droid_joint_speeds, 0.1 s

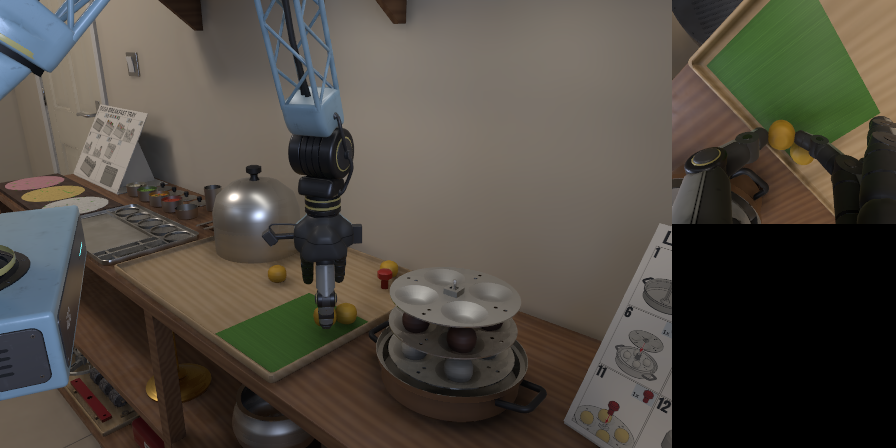R joints -11 37 11 126 -21 19 -31, 540 180 879, 0 0 -100, 32 95 0, 32, tips 0 -32 176, 30 114 166, 0 23 178, -30 115 166. Torso joints 566. Camera 260 -597 1328, 34 88 -34, 93 -37 -1

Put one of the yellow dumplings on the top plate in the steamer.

[0.40, -0.34, 0.28, -0.09, 0.15, 0.45, -0.32, 0.90, 0.000, 0.000, 0.000, 0.000, -0.014, 0.007, 0.000, 0.000, 0.000, 0.000, -0.037, 0.030, -0.001]
